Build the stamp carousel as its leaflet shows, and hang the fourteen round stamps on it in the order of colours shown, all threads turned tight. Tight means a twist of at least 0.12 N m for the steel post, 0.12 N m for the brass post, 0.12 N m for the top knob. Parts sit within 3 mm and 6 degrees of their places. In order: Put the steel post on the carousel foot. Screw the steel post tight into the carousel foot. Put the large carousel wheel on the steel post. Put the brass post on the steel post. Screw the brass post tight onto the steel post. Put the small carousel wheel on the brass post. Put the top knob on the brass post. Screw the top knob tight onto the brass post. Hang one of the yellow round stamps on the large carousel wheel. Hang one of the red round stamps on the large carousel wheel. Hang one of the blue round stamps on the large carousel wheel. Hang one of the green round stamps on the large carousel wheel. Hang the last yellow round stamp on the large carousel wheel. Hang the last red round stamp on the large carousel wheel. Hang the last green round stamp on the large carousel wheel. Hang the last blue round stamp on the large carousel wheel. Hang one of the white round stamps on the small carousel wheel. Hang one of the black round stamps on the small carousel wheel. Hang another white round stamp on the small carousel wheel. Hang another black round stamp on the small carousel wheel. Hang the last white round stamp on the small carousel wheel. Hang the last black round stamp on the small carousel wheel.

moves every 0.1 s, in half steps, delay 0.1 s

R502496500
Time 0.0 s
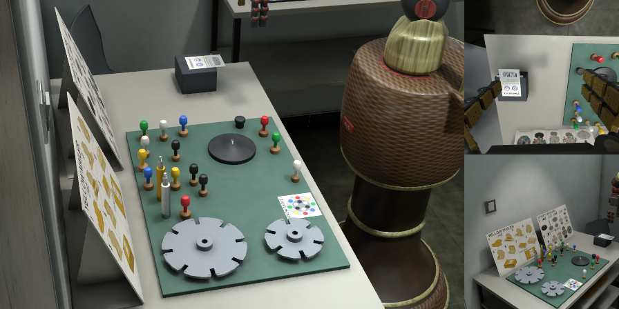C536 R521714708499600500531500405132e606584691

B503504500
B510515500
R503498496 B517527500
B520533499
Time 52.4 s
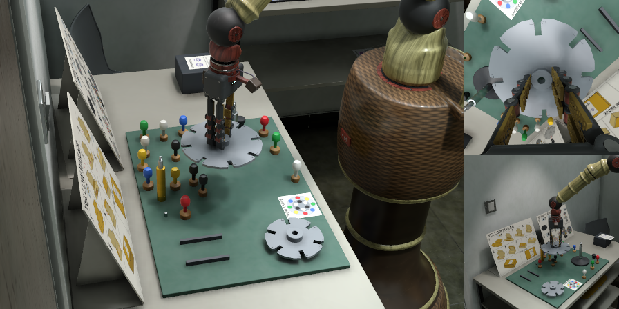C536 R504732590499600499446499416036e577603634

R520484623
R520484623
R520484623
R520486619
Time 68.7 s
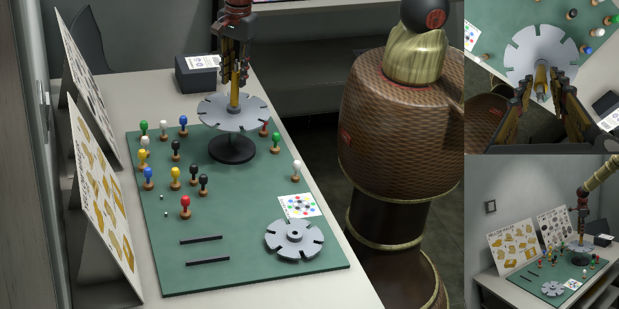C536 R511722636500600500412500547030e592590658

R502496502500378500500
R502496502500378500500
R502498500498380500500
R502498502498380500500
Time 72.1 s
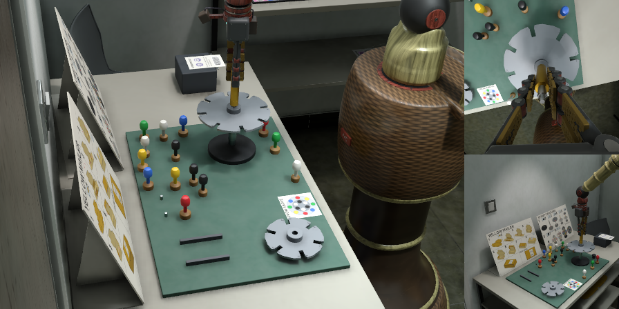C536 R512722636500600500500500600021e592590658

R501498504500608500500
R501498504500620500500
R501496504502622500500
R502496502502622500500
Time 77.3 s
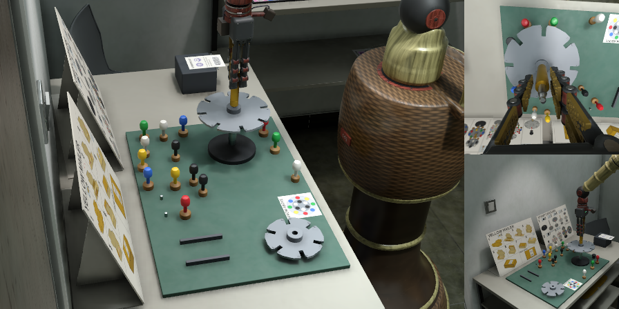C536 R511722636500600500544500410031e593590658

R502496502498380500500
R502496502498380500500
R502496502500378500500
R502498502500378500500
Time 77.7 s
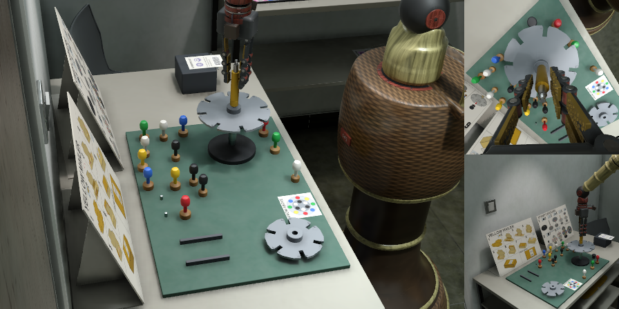C536 R512722636500600500596499472031e592590658

R502498502498378502500
R502498502498380500500
R502496502498380500500
R502496502500380500500
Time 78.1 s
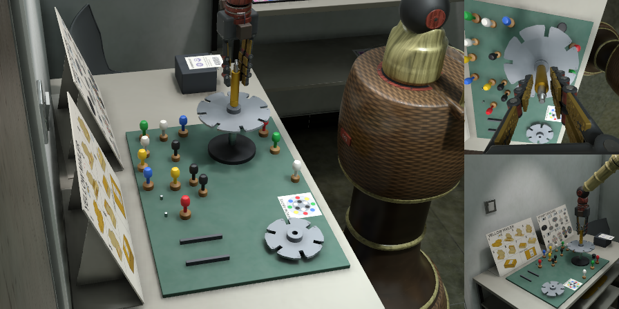C536 R512722636500600500585500552031e592590659

R502496502498378502500
R502496500498382500487
R502498502498400500500
R500498502500426500500
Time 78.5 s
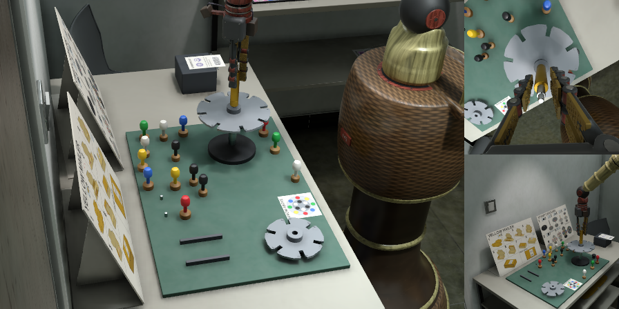C536 R512722636500600500520500598031e593590659

R502498502500458500500
hold
hold
hold
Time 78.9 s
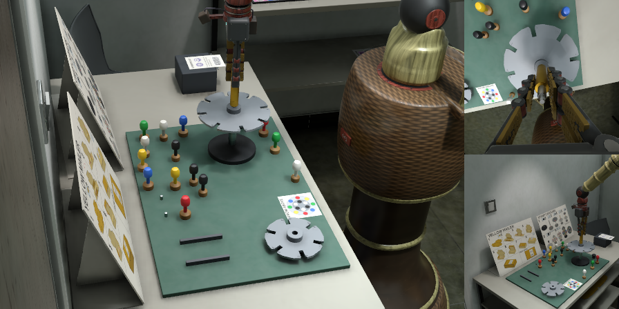C536 R511722636500600500494500600021e592590658

hold
hold
R501496504500524500500
R501496504500552500500
R501496504500584502500
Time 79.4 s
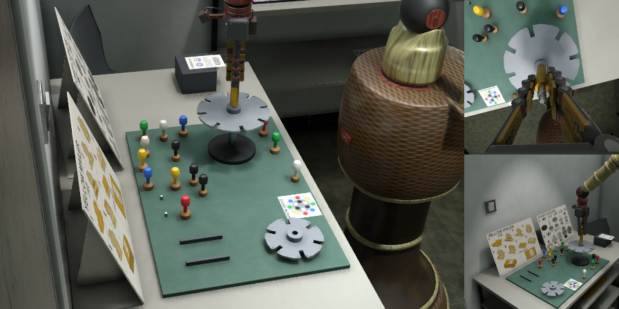C536 R512722636500600500504500600021e592590658

R501496504502606500500
R501496504502620500500
R502496502502622500500
R502496502502622500500
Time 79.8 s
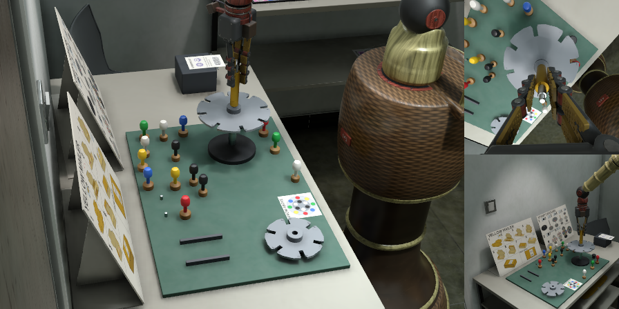C536 R512722636500600500570500572021e592590658

R502496502500620500500
R501496504500620500500
R501496504500622500500
R502496502502622500500
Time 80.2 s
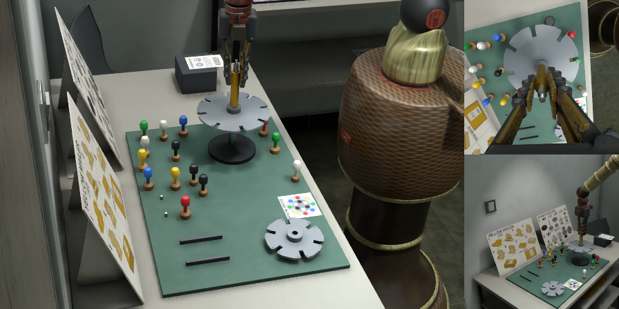C536 R512722636500600500600500497021e593590659

R502496502502622500500
R502496502502620500500
R502496502500620500500
R500496502500622500500
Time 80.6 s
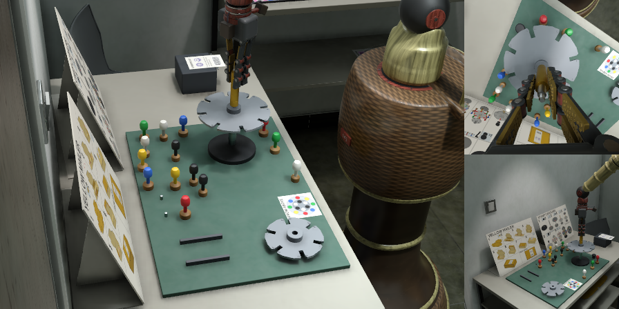C536 R512722636500600500565500424021e592590658

R500496502500622500500
R502496502500622500500
R502496502502620500500
R500496502502622500500
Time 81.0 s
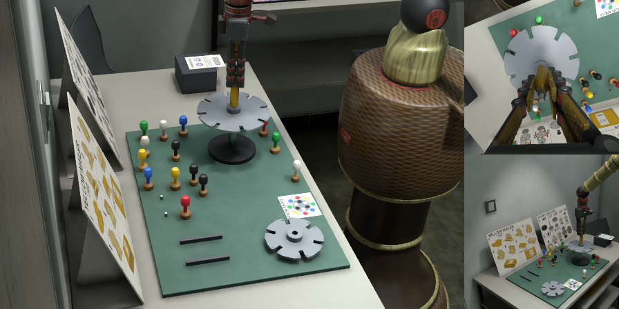C536 R512722636500600500487500401021e592590658

R500496502502622500500
R501496504500622502500
R501496504500620502500
R502496502502620502500
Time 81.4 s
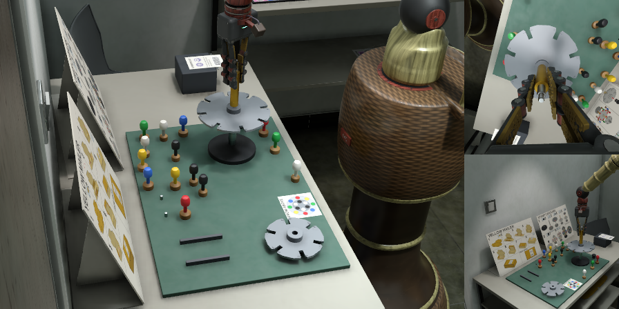C536 R512722636500600500418500443021e592590658

R500496502502622500500
R500494502500622500500
R501494504500622500500
R501494504502620500500
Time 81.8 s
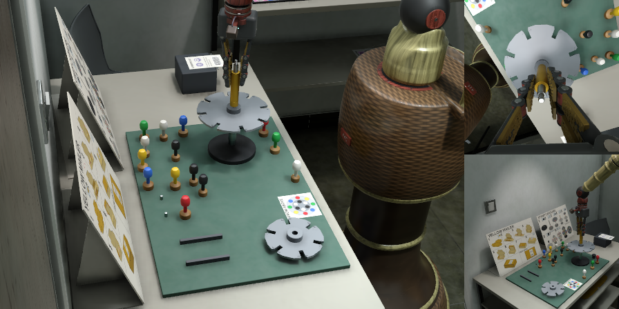C536 R512722636500600500403500523021e592590658

R499494504502618500510
R500494502502600502500
R501494504500576502500
R501494504500542502500
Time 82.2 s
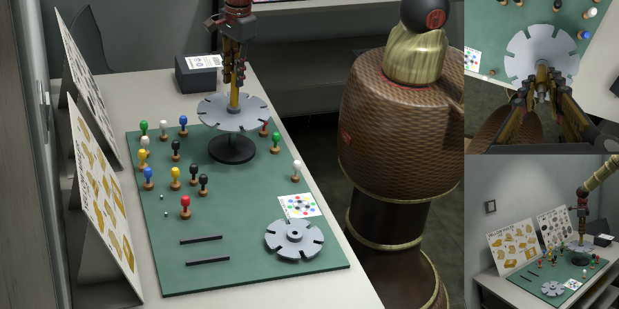C536 R512722636500600500444500583022e592590658

hold
R502500500
hold
hold
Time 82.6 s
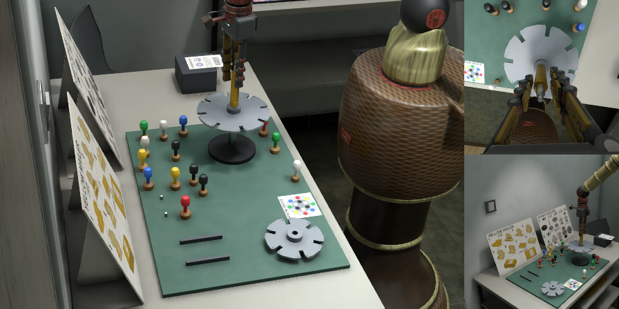C536 R511722636500600500455500589031e593590659

hold
hold
R502496502500476500500
R502496502500448500500
R502498502500416500500
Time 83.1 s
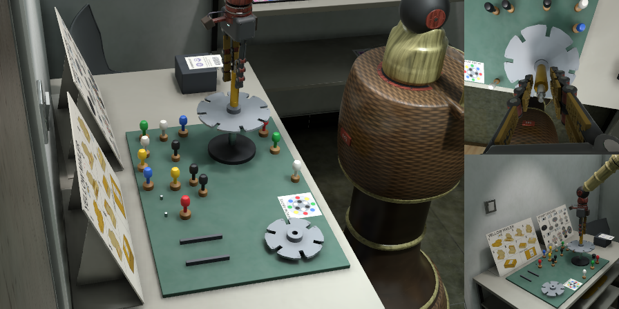C536 R511722636500600500450500587031e593590658

R502498502498394500500
R502498502498382500500
R502496502498378500500
R502496502500378500500
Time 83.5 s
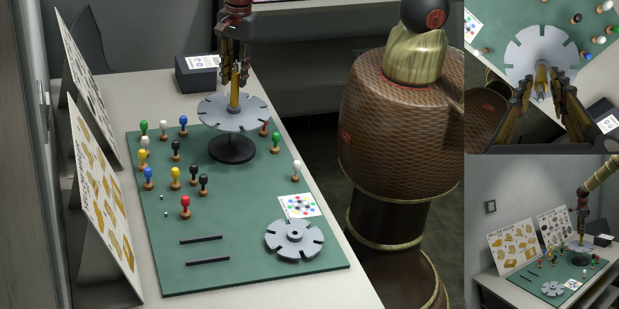C536 R511722636500600500407500537031e592590658

R502496502500378500500
R502496502500380500500
R502498502498380500500
R502498502498380500500
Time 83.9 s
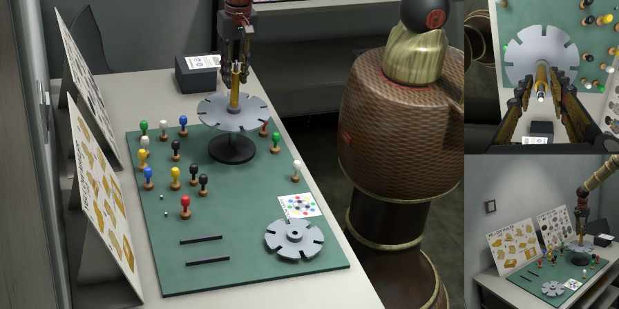C536 R511722636500600500410500456031e592590658

R502498502498378500500
R502496502500378500500
R502496502500380500500
R502496502498380500500
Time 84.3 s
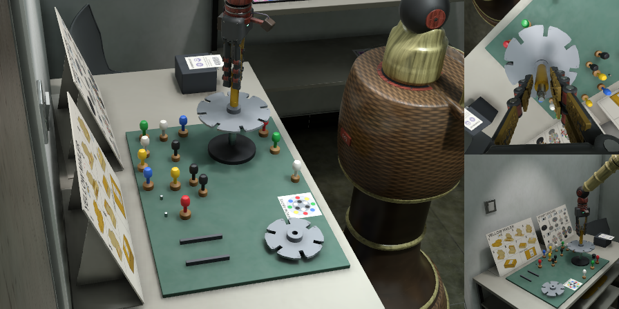C536 R511722636500600500473500404031e592590658

R502498502498378500500
R502498502498378500500
R502498502500380500500
R502496502500380500500
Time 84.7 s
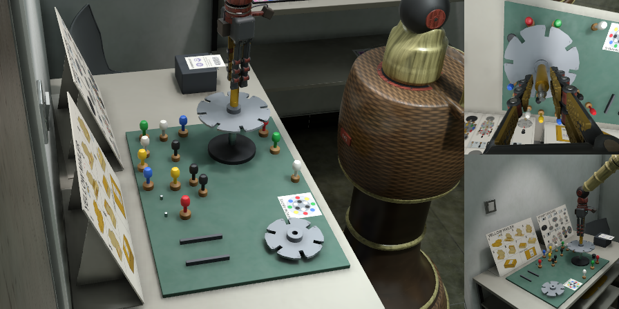C536 R512722636500600500553500415031e592590658

R502496502498378500500
R502496502498378500500
R502498502498380502500
R502498502498380502500
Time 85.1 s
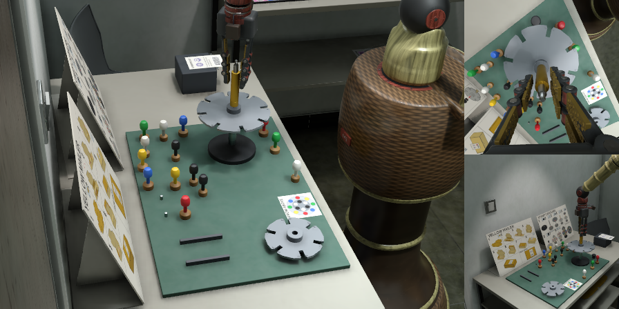C536 R512722636501600500598499482031e592590658

R502496502500380500500
R502496502500378500500
R502496502500378500500
R502498502498380500500
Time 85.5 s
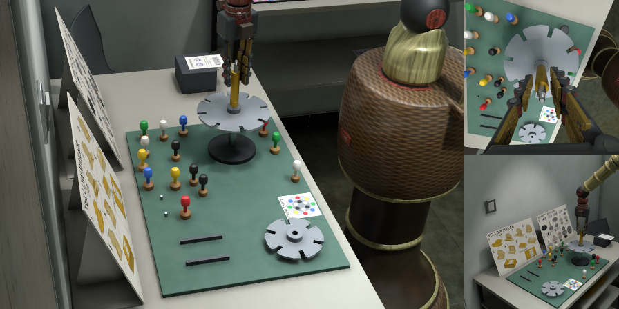C536 R511722636500600500579500561031e592590658

R502496502498384500487
R502498502498400500500
R502496502500424500500
R502498502500458500500
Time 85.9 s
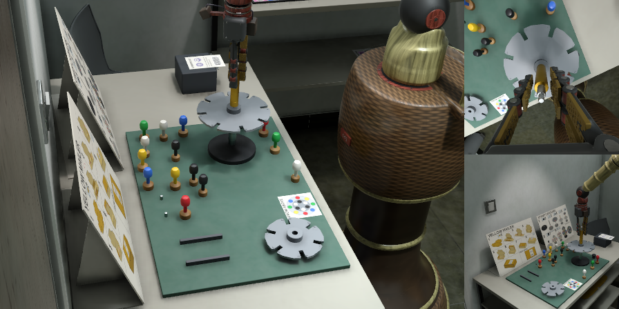C536 R511722636500600500513500599031e592590658

hold
hold
hold
hold
hold
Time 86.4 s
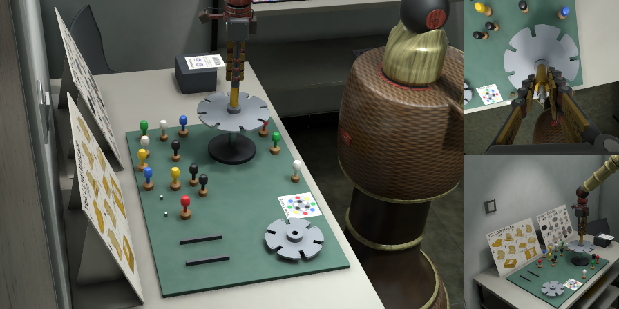C536 R511722636500600500495500600021e592590658

R501496504500524500500
R501496504500552500500
R501496504500584500500
R501496504502606500500
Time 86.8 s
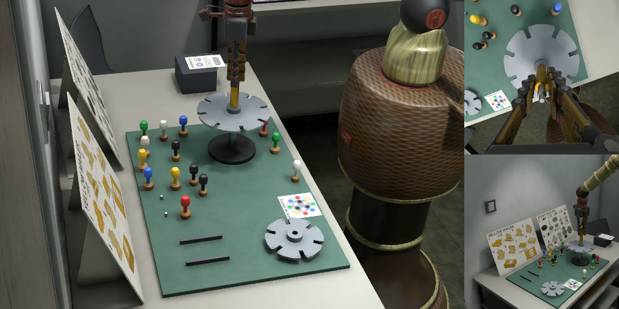C536 R511722636500600500517500598021e592590658

R502496502502618500500
R502496502502622500500
R502496502502622500500
R502496502502622500500
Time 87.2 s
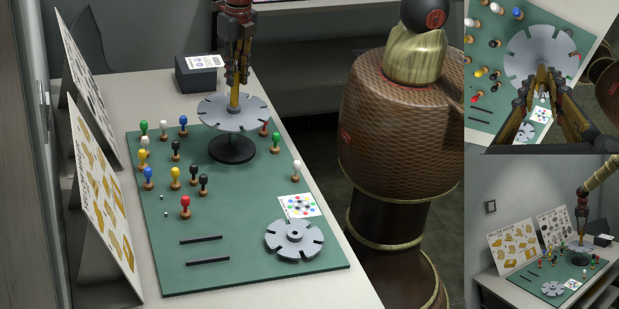C536 R511722636500600500583500555021e592590658

R502496502502620500500
R502496502500620502500
R502496502500620502500
R501496504500622500500
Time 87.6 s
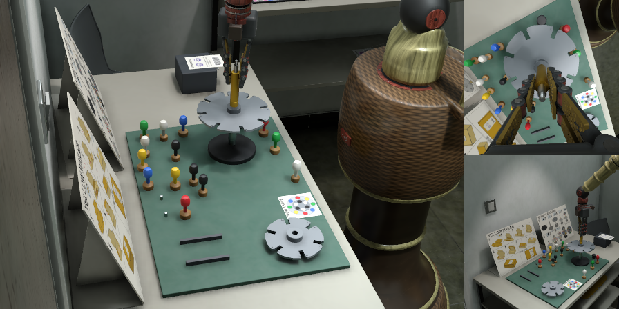C536 R512722636500600500597500476021e592590658

R502496502500622498500
R500496502500622500500
R502496502502620500500
R502496502502620500500
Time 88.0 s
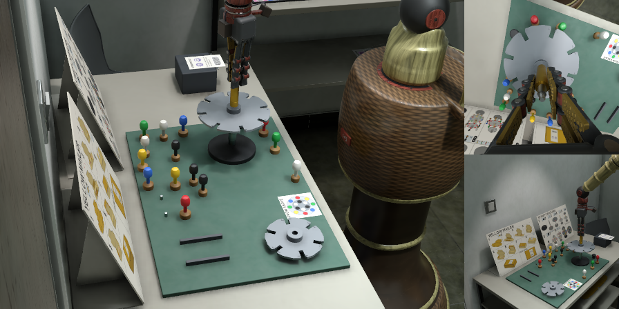C536 R512722636500600500547500412021e592590658

R500496502502622500500
R500496502500622500500
R502496502500622500500
R501496504500620502500
